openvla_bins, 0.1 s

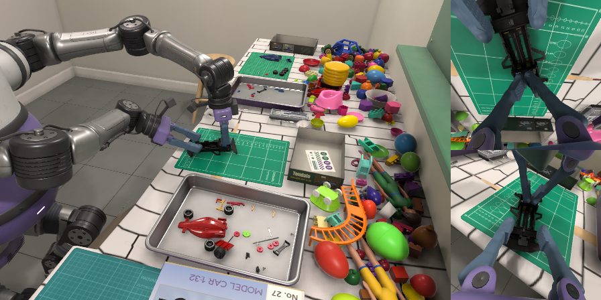R -88 -23 967, 87 34 35, 10 58 -81, 44. L 1 -31 971, 11 80 59, -13 -58 81, 0. Camera 573, 2 -81 -58

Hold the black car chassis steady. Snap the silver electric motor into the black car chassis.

128 128 128 128 128 128 148 127 125 126 128 128 128 0
